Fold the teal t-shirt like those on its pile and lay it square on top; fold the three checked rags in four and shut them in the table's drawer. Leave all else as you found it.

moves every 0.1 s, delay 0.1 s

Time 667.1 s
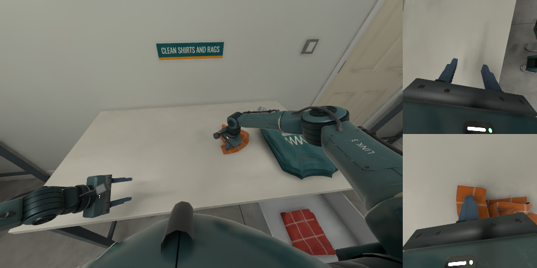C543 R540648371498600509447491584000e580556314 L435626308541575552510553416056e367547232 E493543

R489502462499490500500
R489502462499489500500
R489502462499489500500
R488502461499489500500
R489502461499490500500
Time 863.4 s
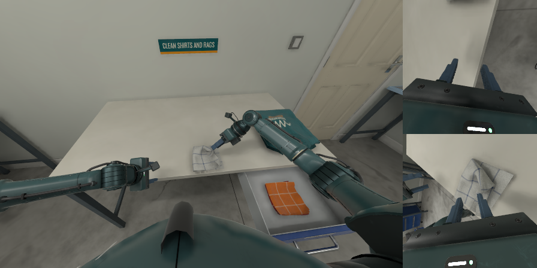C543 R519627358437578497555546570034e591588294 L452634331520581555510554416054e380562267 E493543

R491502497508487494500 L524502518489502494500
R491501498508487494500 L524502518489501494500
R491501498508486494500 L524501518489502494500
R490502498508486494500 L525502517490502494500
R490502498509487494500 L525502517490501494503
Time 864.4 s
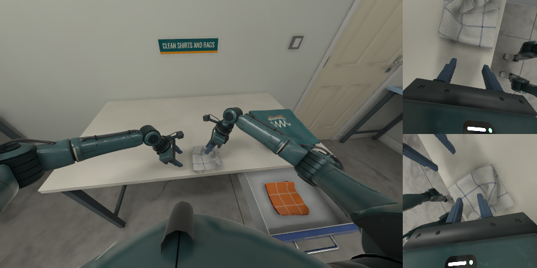C543 R510629355457590496519514597034e582584302 L477636349540590519511516402060e404563291 E493543

R492512498506485494500 L526509512494501489500
R492517498506486494500 L525511511495500489500
R495521499504489496500 L522513508497500492500
R498523499503493497500 L518513505499500495500
R500523500 L512513503499500497500
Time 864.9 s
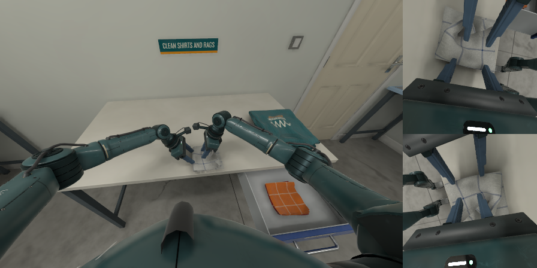C543 R505637354468595496492502600034e576584304 L492640355556582507511501401060e418573294 E493543

R500520500501499500500 L508510501
R501513500 L503506500
L501502500
hold
hold
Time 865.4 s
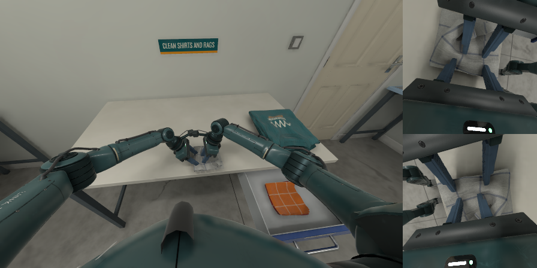C543 R506645354469595497489500599034e574587303 L496645356559581506511500401060e423576294 E493543

L500502500
L501503500
L502503500
L502502500
L502502500
L501503500
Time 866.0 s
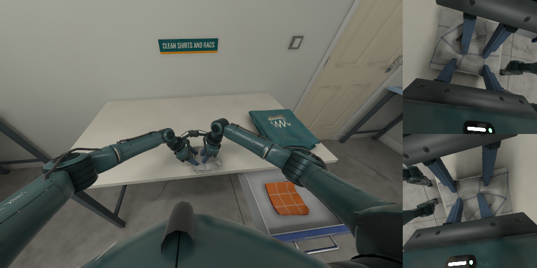C543 R506645354469595497489500599034e574587303 L496646356558581506511500401060e423577294 E493543

L501503500
L501504500
hold
L500504499
hold
hold
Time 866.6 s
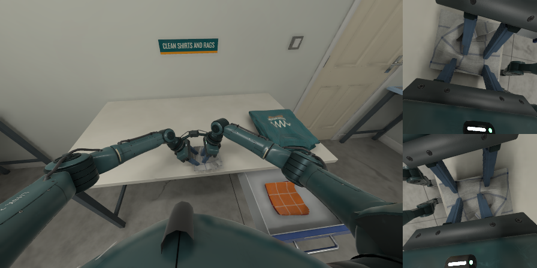C543 R506645354469595497489500599034e574587303 L497646356559581507511501401060e424577294 E493543

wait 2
R500501500
R500503501 L500505499
R500504501
L500504499
R500502500
hold
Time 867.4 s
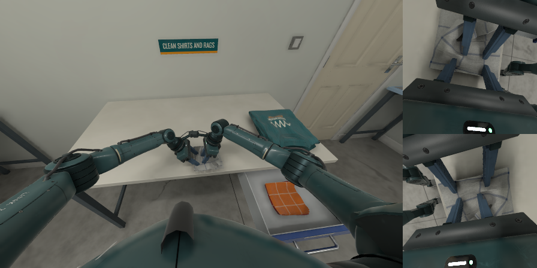C543 R506646355469595497489500599034e574587303 L497646356559581507511501401060e424577294 E493543

R501501501500500499504
R503501502
R505501502500500498509
R506502502500500497500
R507502502500500497505
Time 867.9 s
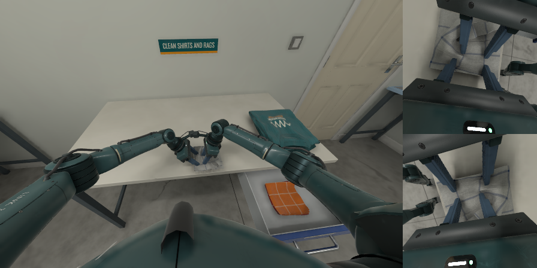C543 R507646355471596497489500599043e574587303 L497646356559581507511501401060e424577294 E493543

R507501503500500497500
R508501503500500497507
R508501503500500497500
R509502503501500497506
R509502503501500496500
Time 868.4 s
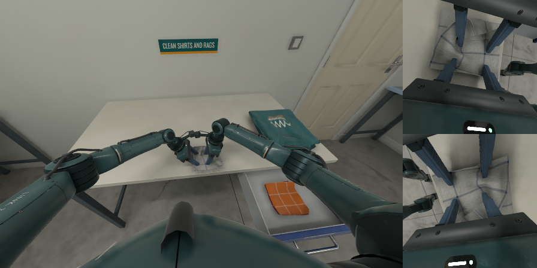C543 R511647356476597497489501599055e574586303 L497646356559581507511501401060e424577294 E493543

R509502503500500496507
R509501503500500496500
R510501504500500496507
R510502504500500496500
R510502503501500496507
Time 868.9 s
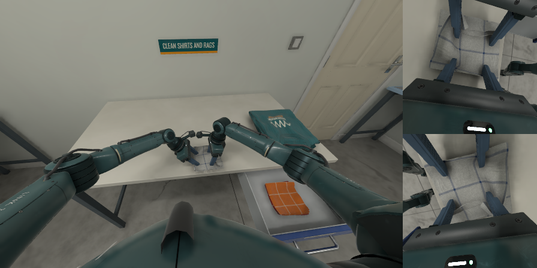C543 R516647357483599498489500599075e575585304 L497646356559581507511501401060e424577294 E493543

R510501503501500496500 L500505499
R510501503500500496506
R510502504500500496500
R509502503500500497506
R509501503500500497500
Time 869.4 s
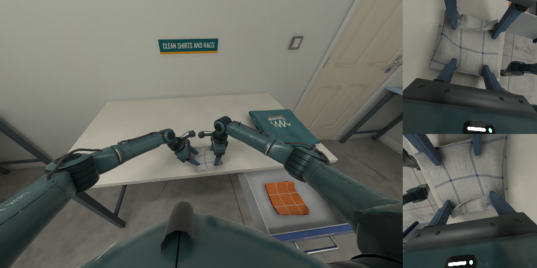C543 R520647359490599499489500599087e576583305 L497646356559581507511501401060e424577294 E493543

R508501503500500497505
R507502503500500497500
R507501502500500497504
R507501502500501497500
R505501502
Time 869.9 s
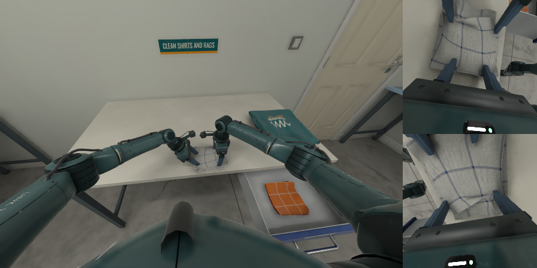C543 R524647360495600499488501599102e576583305 L497646356559580507511501401060e424577294 E493543

R502501501500500499500
R500501501
hold
hold
R500501500
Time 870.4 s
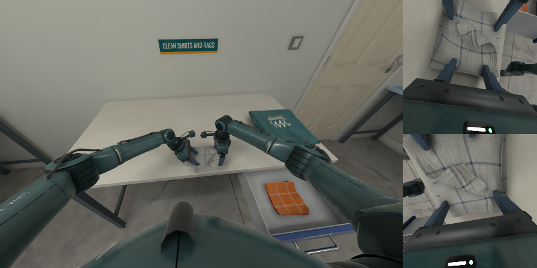C543 R526647360497600499489500599102e576582305 L497646356559581507511501401060e424577294 E493543

hold
hold
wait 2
R501497500
R501492500500500501497
R501486501
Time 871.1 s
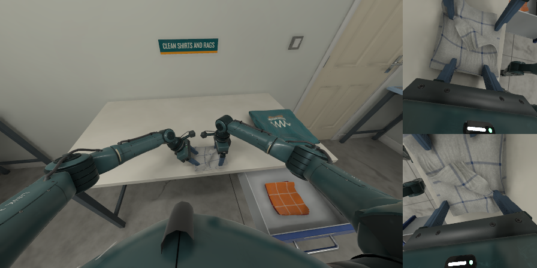C543 R526647360497600499489500599102e577582305 L497646356559581507511501401060e424577294 E493543

R500482502500500502481
R499479503499502504500
R498477504499505505468
R496478507499506506500
R494481508498507507461
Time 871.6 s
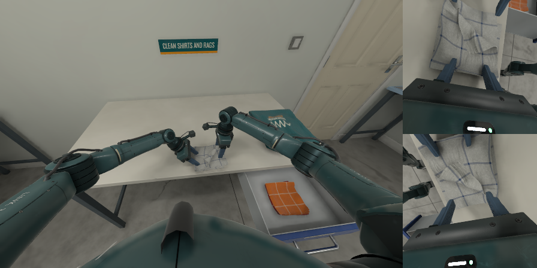C543 R526637361491600499492500600072e580580306 L497646356559581507511501401060e424577294 E493543

R493487509497508507500
R490491509497509508466
R490494508497508507500
R492497507498506505500
R495499504
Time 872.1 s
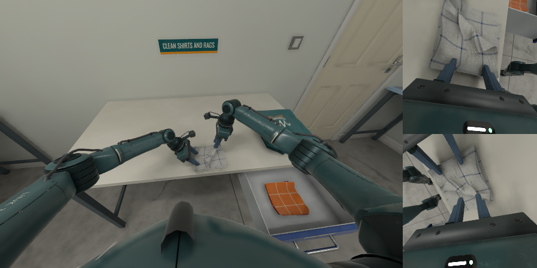C543 R521630366477597497507505600023e578578307 L497646356559581507511501401060e424577294 E493543

R498500502500501501500
hold
hold
R500501500
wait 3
R500502501
hold
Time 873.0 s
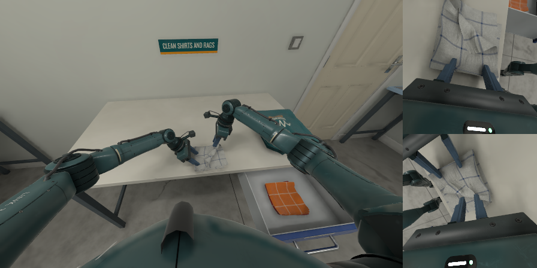C543 R520630366476597497509505599020e577578307 L497646356559581507511501401060e424577294 E493543

R500501500
hold
R498500499500501500500
R494501497501502501500
R490502494501502503500
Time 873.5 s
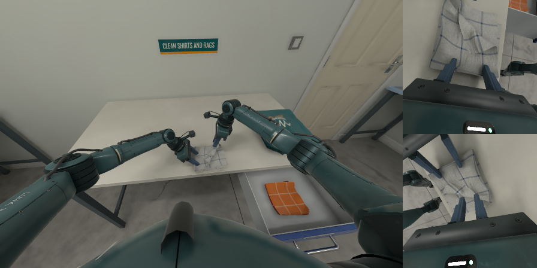C543 R520630366476597497509505599020e577578307 L497646356559581507511501401060e424577294 E493543

R486504491502503504500
R483506491503505504500
R482508491503505504500
R482509492502505505500
R482511492502504505500
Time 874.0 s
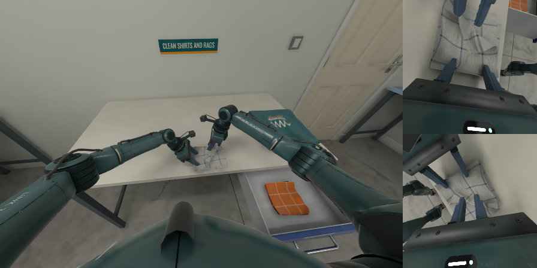C543 R513632362471596503515502599020e579583304 L497646356559581507511501401060e424577294 E493543

R483513493501503504500
R484516494501501503500
R488518496
R494519498500500501500
R498517500500500501500
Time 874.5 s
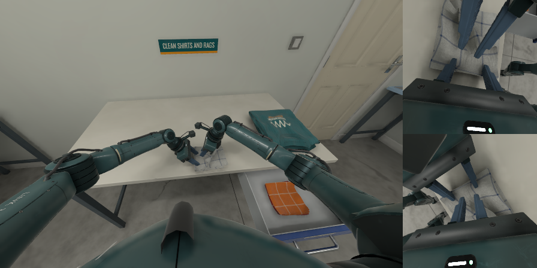C543 R504639358464593507520500598020e576589301 L497646356559581507511501401060e424577294 E493543

R500514500
R500509500
hold
hold
hold
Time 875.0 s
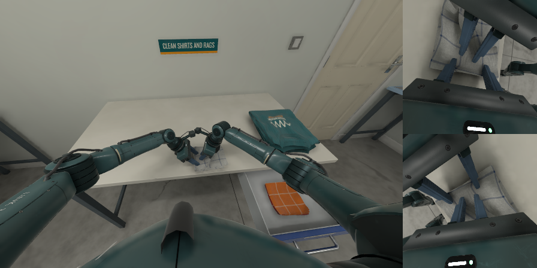C543 R503645358463593507520500598020e575591300 L497646356559581507511501401060e424577294 E493543

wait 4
R503500500500501499500
R506501499499502497500
R510501497499504495500
R512501496499505494500
R514501495498505494500
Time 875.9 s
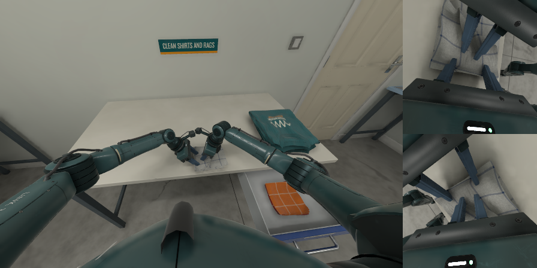C543 R505645357466594507522500598020e576590300 L497646356559581507511501401060e424577294 E493543

R515501495498505493500
R515501494498504493500
R514501494498504493500e507495502
R514501494497503494500
R515501493497503494500
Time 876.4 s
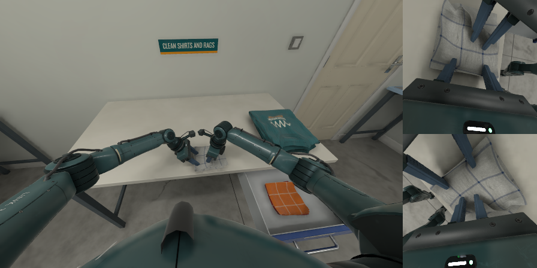C543 R513645354480598507531499595020e580589299 L497646356559581507511501401060e424577294 E493543

R514501493497502493500
R514501493497502493500
R515501493498503494500
R515501493498503494500
R514501493498502495500
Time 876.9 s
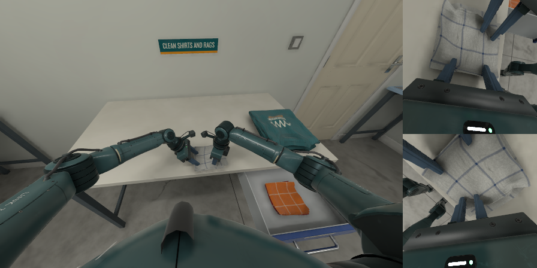C543 R521645350491600504536500593020e583587299 L497646356559581507511501401060e424577294 E493543

R513501494498501496500
R514501494498501496500
R514501494498501496500
R513501494498501497500
R512502494498501497500
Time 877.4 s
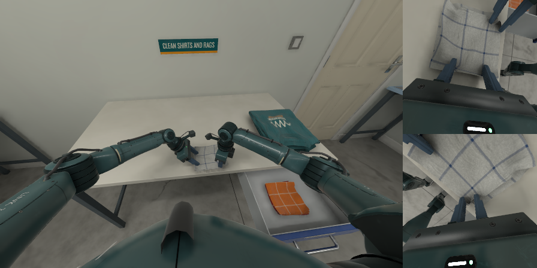C543 R529645346499600501539500592020e586587298 L497646356559581507511501401060e424577294 E493543

R510501495499501497500
R507501497
hold
hold
hold
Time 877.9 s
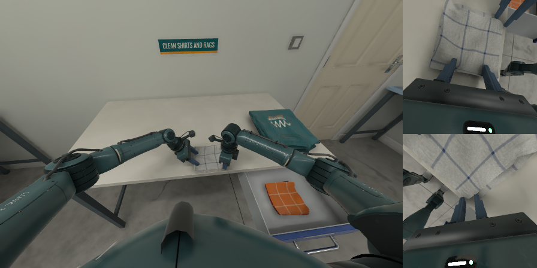C543 R533646344503600499540500592020e589587297 L497646356559581507511501401060e424577294 E493543

hold
R501495501500499500500
R503489502500497501505
R503486504500495502500
R502486505501494503509
R500490507501491505500
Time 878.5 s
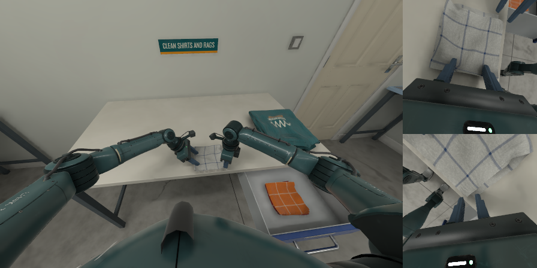C543 R534642345502600499536500593025e590585297 L497646356559581507511501401060e424577294 E493543

R498495509501489506506
R495499511501487506500
R493499512501487506506
R491499513501487507500
R490499514501487507505
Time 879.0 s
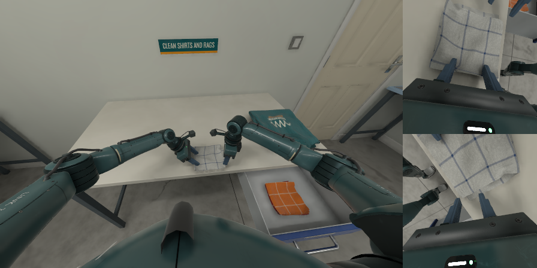C543 R532639349492600501516501599043e592583298 L497646356559581507511501401060e424577294 E493543

R488500516501488506500
R487500516501489505500
R488499513501491505500
R492500509500494504500
R496500506500497502500
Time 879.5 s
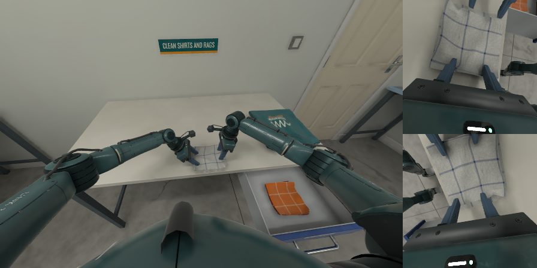C543 R527638356482598499496500600048e586583301 L497646356559581507511501401060e424577294 E493543

R498500503500499500503
hold
R500501500
hold
hold
hold
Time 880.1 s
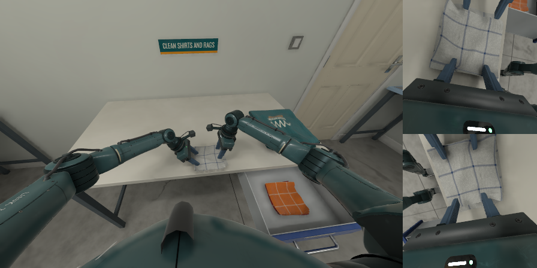C543 R525638358480598498492500600051e585582302 L497646356559581507511501401060e424577294 E493543

R499505501500499500500
R498510502
R498513503500499500500
R498512503500498500500
R498512503
R498511502500499500500
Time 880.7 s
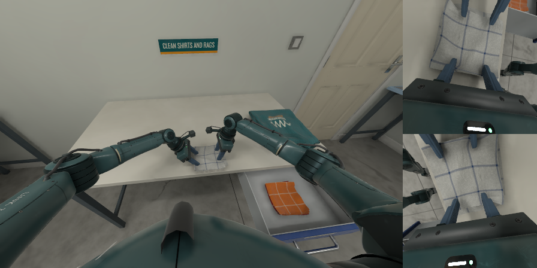C543 R524643359480598498490500600051e583584302 L497646356559581507511501401060e424577294 E493543

R499507501500499500500
hold
hold
hold
R500502501 L500504499
L500503499
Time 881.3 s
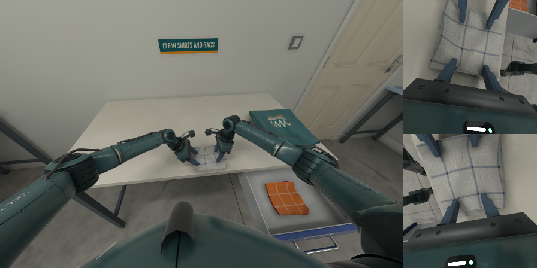C543 R524645359479598498489500599051e581584302 L497646356559581507511501401060e424577294 E493543

R499503500
R500503500
R500503500 L499502499
R500503501
R500503499500500500497 L500502498
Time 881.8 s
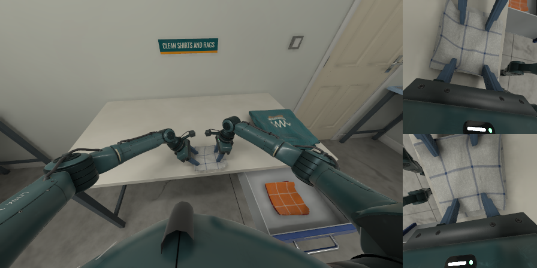C543 R524647359479598498489500599051e581585302 L497646356559581507511500401060e424577294 E493543

R500503497500500500509 L500503496
R501503494 L500503493
R502503490 L501503490
R502503488 L501503487
R502503486 L501503485
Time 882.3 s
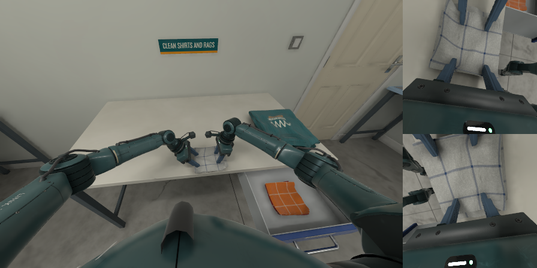C543 R524647357479598498489499599050e583585301 L497646354559581507511501401060e422577294 E493543

R502503485 L501503485
R503503485 L501503485
R502503487 L502503486
R502503489 L501503488
R501503492 L501503491
